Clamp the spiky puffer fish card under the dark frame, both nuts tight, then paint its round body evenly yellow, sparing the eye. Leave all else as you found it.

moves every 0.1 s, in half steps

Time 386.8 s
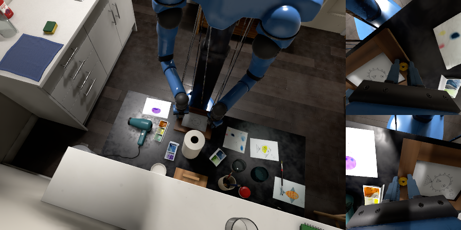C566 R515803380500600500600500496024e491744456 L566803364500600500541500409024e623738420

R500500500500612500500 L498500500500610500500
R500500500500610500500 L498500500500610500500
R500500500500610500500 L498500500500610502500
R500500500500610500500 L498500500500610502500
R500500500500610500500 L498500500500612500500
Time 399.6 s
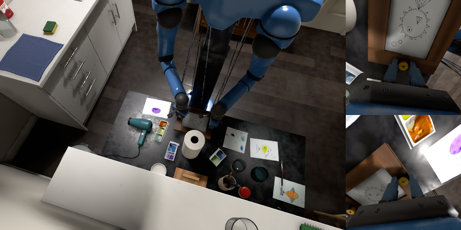C566 R515803379500600501417500556032e491744456 L566803364500600500513500599032e623738420

R500500500498400500500 L500500500500400500500
R500500502500438500500 L500500500500438500500
L500498500500478500500
R500500500
R500500500500500500469 L500500500500500500468
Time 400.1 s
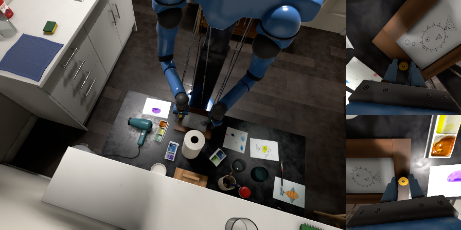C566 R515803380500600500401500512032e491744456 L566803364500600500465500594032e623739420

hold
hold
hold
hold
hold
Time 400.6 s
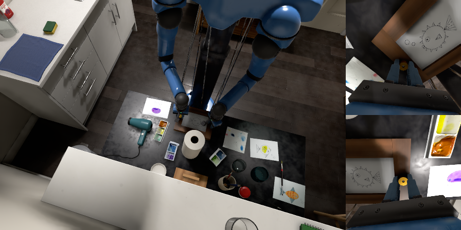C566 R515803380500600500401500511024e491744456 L566803364500600500465500594024e623739420

R500498500500508500500 L500500500498508500500
R500498500500546500500 L500500500498546500500
R500498500500584500500 L500500500500586500500
R500500500500602500500 L500500500500602500500
R500500500500606500500 L500500500500606500500
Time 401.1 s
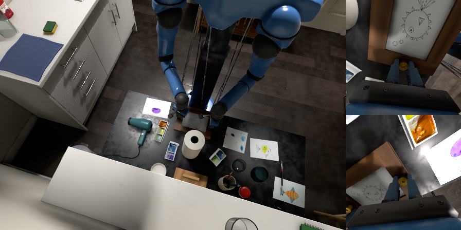C566 R515803380500600500427500568023e491744456 L566803364500600500528500596024e623738420

R500500500500606500500 L500500500500606500500
R500500500500606500500 L500500500500606500500
R500500500500606500500 L500500500500606500500
R500500500500606500500 L500500500500606500500
R498500500500608500500 L500500500500606500500
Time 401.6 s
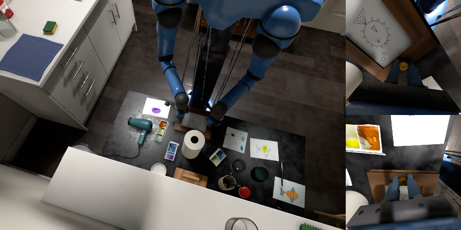C566 R515803380500600500519500598023e491744456 L566803364500600500596500527024e623738420

R498500500500608500500 L500500500500606500500
R500500500500606500500 L500500500500606500500
R500500500500606500500 L500500500500608500500
R500500500500606500500 L500500500500608500500
R500500500500606500500 L500500500500606500500
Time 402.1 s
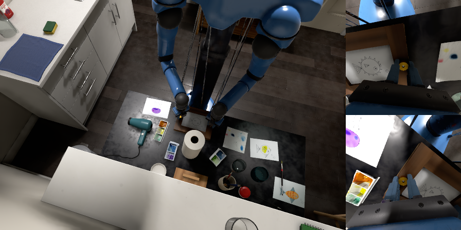C566 R515803379500600500593500537023e491744456 L566803364500600500574500433024e623738420

R500500500500606500500 L500500500500606500500
R500500500500606500500 L500500500500606500500
R500500502500608500500 L500500500500606500500
R500500502500608500500 L500500500500606500500
R500500500500606500500 L500500500500608500500
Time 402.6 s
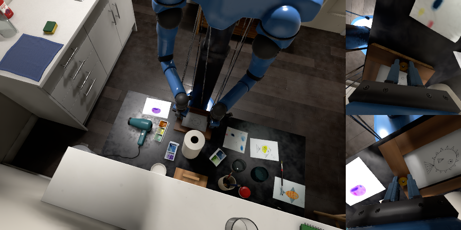C566 R515803379500600500586500449023e491744456 L566803364500600500493500400024e623738420

R500500500500606498500 L500500500500608500500
R500500500500608500500 L500500500500608500500
R500500500500608500500 L500500500500608500500
R500500500500608500500 L500500500500608500500
R500500500500608500500 L500500500500608500500
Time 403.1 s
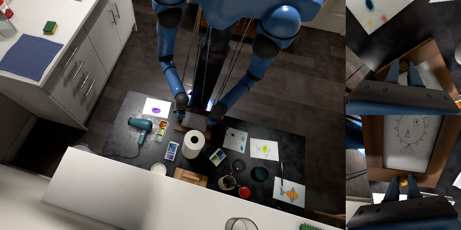C566 R515804380500600500493500400025e491744456 L566803364500600500408500461025e623739420

R500500500500608500500 L500500500500608500500
R500500500500608500500 L500500500500608500500
R500500500500608500500 L500500500500608500500
R500500500500600500500 L500500500500602500500
R500500500500564500500 L500500500500562500500
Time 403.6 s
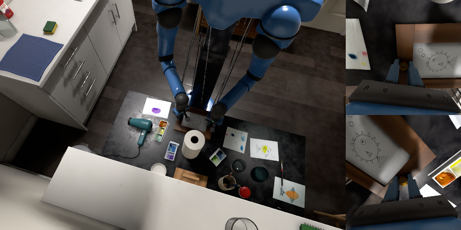C566 R515804380500600500419500442025e491744456 L566803364500600500412500547025e623739420

L500500500500522500500
hold
hold
R500500500500500500516 L500500500500502500516
hold
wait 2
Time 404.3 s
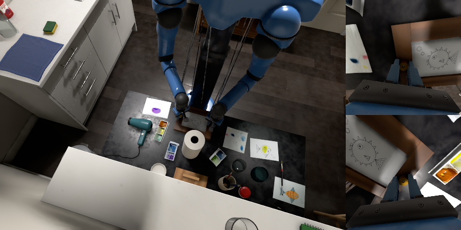C566 R515804380500600500413500451035e491744456 L566803364500600500417500556024e623739420

hold
hold
R500496500 L500496500
R500478500 L500478502
R500458502500498500520 L500464502500492500500
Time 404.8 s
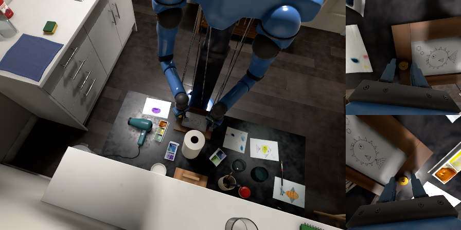C566 R515802380500600500413500451040e491744456 L566801364500600500417500556040e623738420

R500448506496488494500 L500472500500454500500
R500450510492478488500 L500490500500414500500
R498468514488472486500 L500498500500396500500
R498486518488470486500 L500500500500392500500
R498498520486468484500 L500500500500392500500
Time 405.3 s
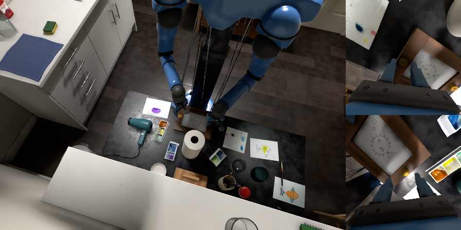C566 R515792383511599493425503434060e491741464 L566798364500600500401500485040e623738420

R498504522486468484500 L500500500500392500500
R496504528486468484500 L500500500500392500500
R496502530486468484500 L500500500502392500500
R496502530488468484500 L500500500502392500500
R496502532488468486500 L500500500500392500500
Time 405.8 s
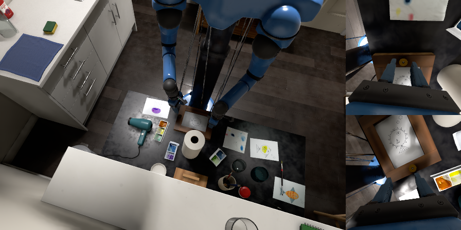C566 R514792389527595487447503415060e498736478 L566798364500600501453500412040e623738420

R498500532486468486500 L500500500500392500500
R500500534484468486500 L500500500500392500500
R500502538484468486500 L500500500500392500500
R500502538486470486500 L500500500500392500500
R500500522490482492500 L500498500500392500500
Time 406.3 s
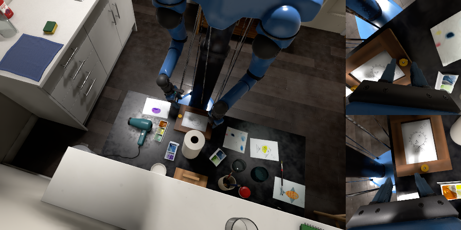C566 R514793400546588484476495403060e516731483 L566798364500600500559500419040e623738420

R500500506 L500498500500392500500
R500500500500498500500 L500500500500392500500
R498500500 L498500500500392500500
L498500500500394500500
L500500500500392500500
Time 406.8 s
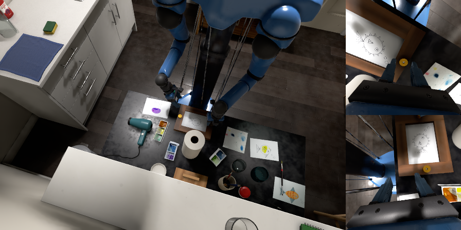C566 R514793401547587484479493402060e518730483 L566798364500600500600500499040e623738420

L502500500500392500500
L500500500500392500500
L500500500500392502500
L504496496500398500510
L520478480502426496500
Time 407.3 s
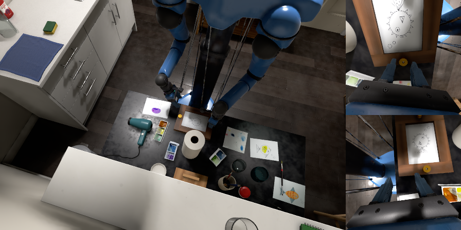C566 R514793401547587484479493402060e518731483 L566798364500600500554500584040e623738420

L538464464502454494500
L551474451504464492500
L559492445504466490500
L563502441502466490500
L565508439502466490500
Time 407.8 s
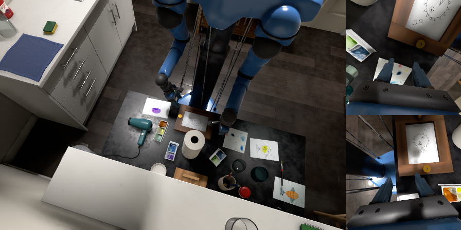C566 R514793401547587484479493402060e518731483 L580793351506600504508496600050e609741421

L569508439502466490500
L573508439502466490500
L577506439500466492500
L577504441500466492500
L579504443498464494500
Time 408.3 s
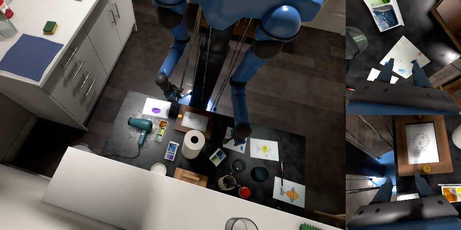C566 R514793401547587484479493402060e518730483 L600795335511599509475495597050e598745409

L581504443498464494500
L583502445498466496500
L583500445498466496500
L583498445498464496500
L583496447498464498500
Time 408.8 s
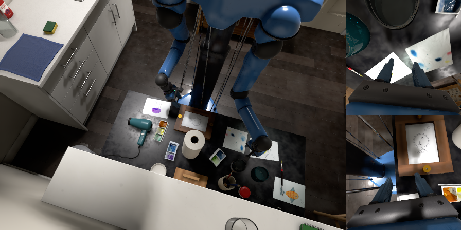C566 R514793401547587484479493402060e518730483 L620795321511599511446497584050e598746390

L583496449498464498500
L583496449498466498500
L581494449498466498500
L579492451498464498500
L579490453498464498500
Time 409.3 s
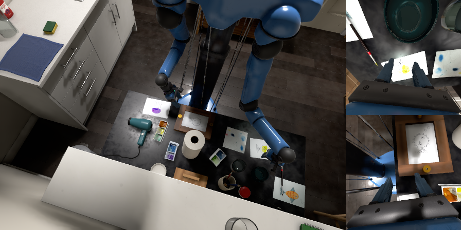C566 R514793401547587484479493402060e518731483 L645794306507599513419498558050e608742371

L577490453498464498500
L575496453498464498500
L573504455498466498500
L563526459498470498500
L552546467498474498500
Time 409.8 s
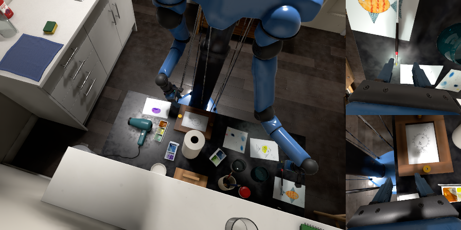C566 R514793401547587484479493402060e518730483 L664794294504599514405500531050e622732353

L530536482
L510514494500496500500
hold
L498498500
hold
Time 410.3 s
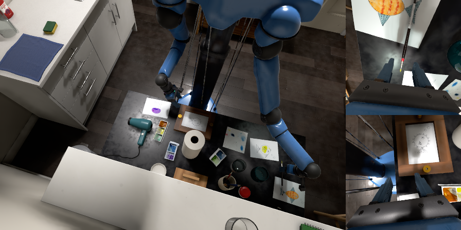C566 R514793401547587484479493402060e518731483 L669800291503599514402500522050e626728349

hold
L500522498498500500480
L500540494
L498538496500498500500
L498528496
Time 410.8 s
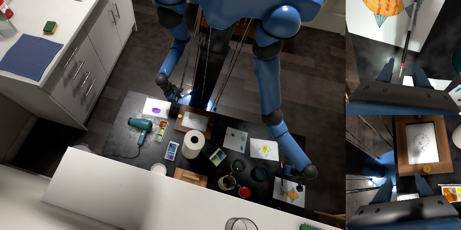C566 R514793401547587484479493402060e518731483 L669806290503599514402500521049e627727347

L500522498
L500516500
L500508500
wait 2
L500500500500500500470
hold
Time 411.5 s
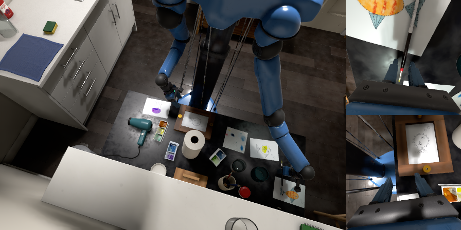C566 R514793401547587484479493402060e518731483 L669811290503599514402500521030e628725346

hold
hold
hold
hold
hold
hold
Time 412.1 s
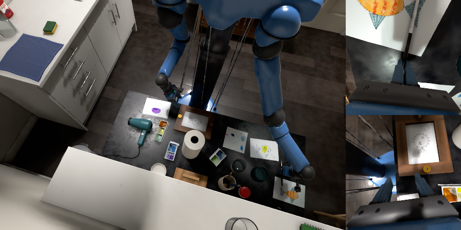C566 R514793401547587484479493402060e518731483 L669811290503599514402500521009e628725346

L500496500
L500480500
L498460500498500500500
L488438502490502504500
L474424504482506510500
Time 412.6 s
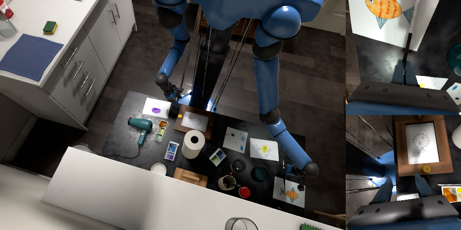C566 R514793400547587484479493402060e518731483 L668802290502599510402500521009e625729350

L464434504476508516500
L458452505474510518500
L456464505472512518500
L454470503470512518500
L452472505470512516500
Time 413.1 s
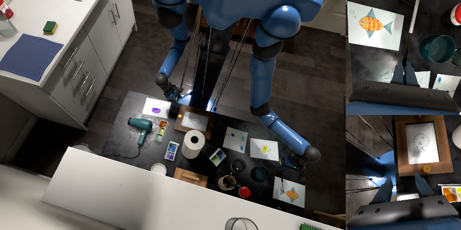C566 R514793401547587484479493402060e518731483 L657789291487598486406492532009e619738364

L450470507470512516500
L446466507470510518500
L444462507470510518500
L440460507470512518500
L438460509470512518500
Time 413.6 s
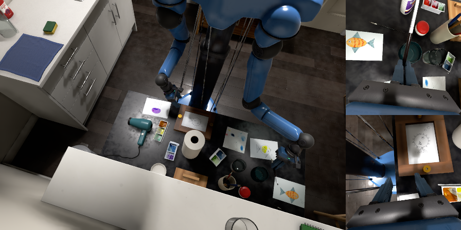C566 R514793401547587484479493402060e518731483 L640778293467585459412488546009e611743377

L440458509470510518500
L440458507470510518500
L442462507470512518500
L444466507470512518500
L446470505470510518500
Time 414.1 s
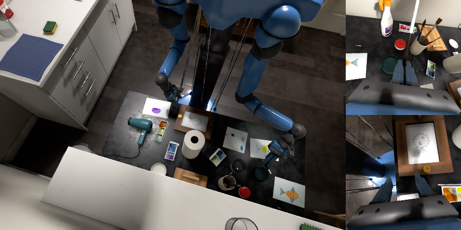C566 R514793401547587484479493402060e518731483 L625769295451566444419488557009e603745387

L446472505470510518500
L446478505468512516500
L444486505468512516500
L442492505470510516500
L442496505470510516500
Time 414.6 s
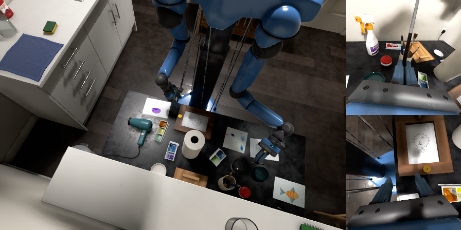C566 R514793401547587484479493402060e518731483 L608763296435536433427495568009e596746396

L442502505470510516500
L446504505472508516500
L466504504482504510500
L488502502
hold
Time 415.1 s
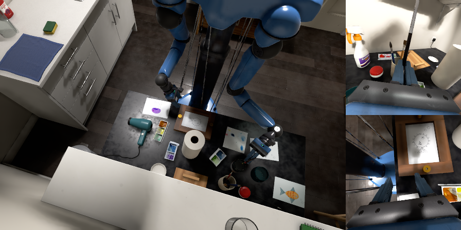C566 R514793401547587484479493402060e518731483 L599764297429519432431500572009e593746400

hold
L502514500
L502532500
L500552500
L500568500
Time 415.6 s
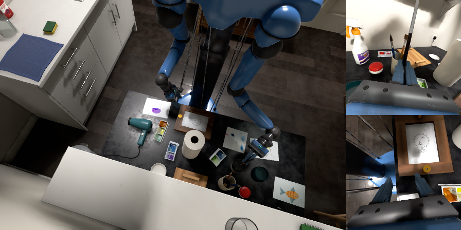C566 R514793401547587484479493402060e518731483 L599773297429519432431500572009e593746400

L500574500
L500570500
L500544500
hold
hold
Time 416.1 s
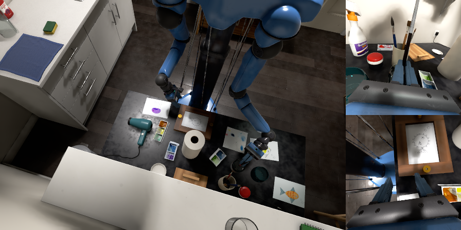C566 R514793401547587484479493402060e518730483 L599785297429519432431500572009e596746397

L500494502
L500468500
L500438500
L500424500
L496422502500502502500
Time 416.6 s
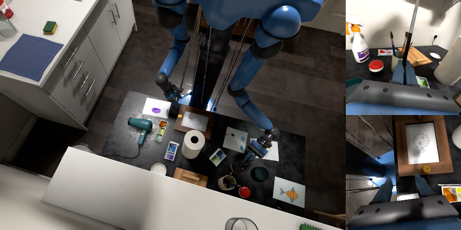C566 R514793401547587484479493402060e518731483 L599771297429520432431500572009e594746399

L480414504502510500500
L460408507502518498500
L440416513504524498500
L424424519506530500500
L414432523506532502500
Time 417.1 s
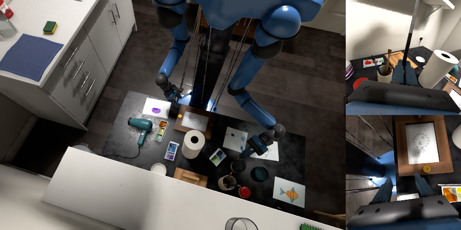C566 R514793401547587484479493402060e518731483 L584749300417523449447498585009e594746400

L412438525506530504500
L408442529504526504500
L408446531504524504500
L408452535504520504500
L408456539502514504500
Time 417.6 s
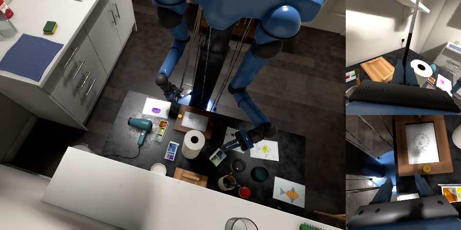C566 R514793401547587484479493402060e518731483 L559734309408523469466492594009e596746400

L407460543500508502500
L409466545500506498500
L409474547
L409480549500500496500
L409488551500498494500
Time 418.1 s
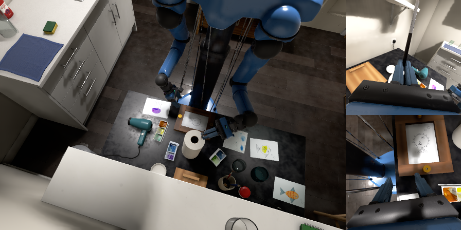C566 R514793401547587484479493402060e518731483 L534726322408526472469493595009e599745409

L409498553500498494500
L411510555500498494500
L413520555500498494500
L415534555500500492500
L419546553500500492500
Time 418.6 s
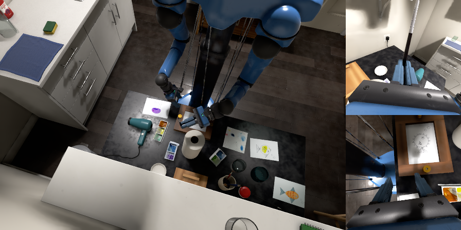C566 R514793401547587484479493402060e518731483 L512730335410531471468495595009e609744411

L423556551500502492500
L427568547500504490500
L433578541500504488500
L438586537500506488500
L444592531498506490500
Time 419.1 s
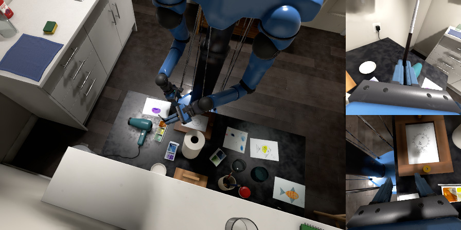C566 R514793401547587484479493402060e518731483 L491751349412540474471498596009e611745403

L450596527498506490500
L454600521500506490500
L460602517502506490500
L470602512502506492500
L478596510502504494500
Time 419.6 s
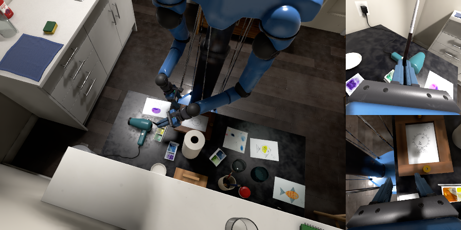C566 R514793401547587484479493402060e518730483 L480779353414547479476500597009e604746398

L490560506
L498520502
L500502500
L500500500
hold
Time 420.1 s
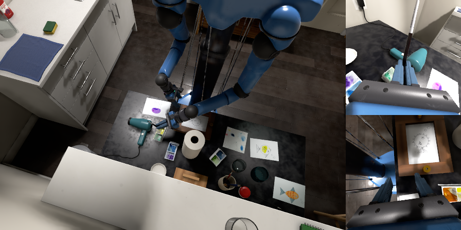C566 R514793401547587484479493402060e518731483 L479784354415548479476500597009e602746397

R500500500
L500502500
L500516500
L500532500
L502540500
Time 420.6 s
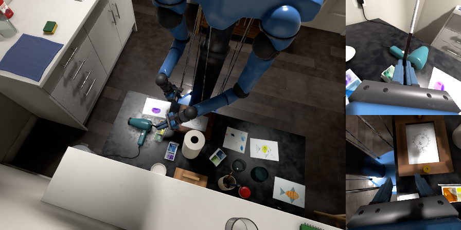C566 R514793401547587484479493402060e518730483 L479789354415548479476500597009e601746397

L502538500500502498500
L500526500
L500514500
L500510500
L500506500
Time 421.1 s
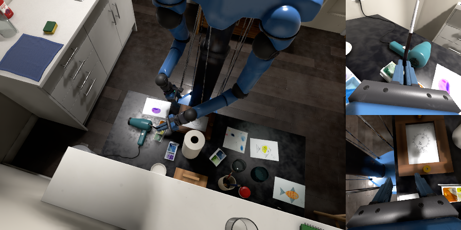C566 R514793401547587484479493402060e518730483 L479794354415548480477500597009e600746396

L502504500
hold
hold
L502502500
hold
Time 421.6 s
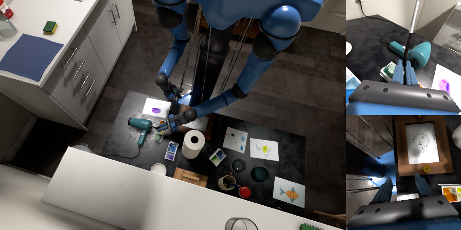C566 R514793401547587484479493402060e518730483 L479794354415548480477500597009e600746396

L498500490
L496500484
L498500496
L504500514
L510500524
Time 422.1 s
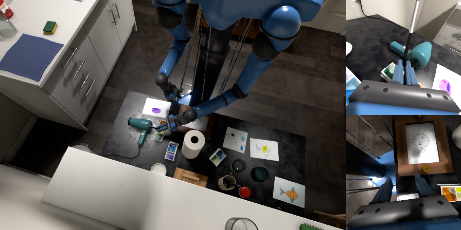C566 R514793401547587484479493402060e518730483 L479794354415549480477500597009e600746396

L510500522
L502500506
L494500486
L490500474
L492500476
